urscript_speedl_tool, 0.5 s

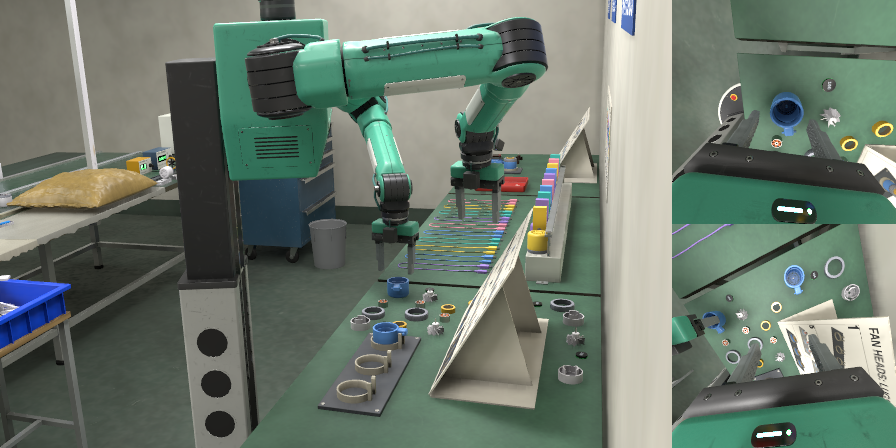R 306 438 1638, 5 99 10, 85 1 -52, 71. L 124 609 1795, -1 100 -1, 89 1 -45, 71. Base. Camera 684, -1 26 97, 100 5 0

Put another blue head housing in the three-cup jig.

speedl(in_tool([0.126, 0.010, 0.183, -0.01, 0.02, 0.12]), a=5) # right
rq_move(90) # right
speedl(in_tool([0.000, 0.000, 0.000, 0.00, 0.00, 0.00]), a=5) # left
rq_move(91) # left
set_base([0.000, 0.000, 0.000])
